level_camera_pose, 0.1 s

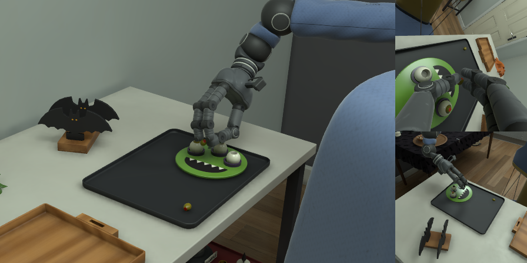R 61 588 1258, -39 56 -73, -67 -72 -20, 1, tips 0 -12 177, 15 9 177, -15 13 180. Camera 670, 2 42 91, 100 -6 0
R515647564461556427433428480001t500500500i500500500m500500500

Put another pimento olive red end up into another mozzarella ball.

R518646570457541420423436509000t500505498m500493498
